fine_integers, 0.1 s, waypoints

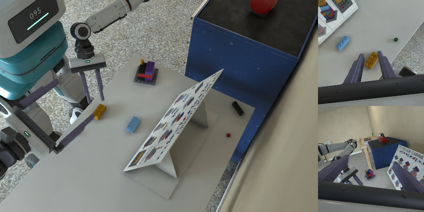R 456 -198 1127, 11 99 -7, 92 -13 -36, 128. L 354 -15 855, 42 -39 -82, -68 -73 0, 39. Base. Camera 893 -520 1824, -26 51 -82, 86 50 4
45605,-19828,112719,-14873,-8990,-9832,12800,35410,-1468,85507,26099,-10309,8195,3919,0,0,0

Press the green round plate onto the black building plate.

45611,-19842,112713,-14866,-8983,-9833,12800,34853,-6537,84592,26427,-9567,8328,3919,1,-1,0
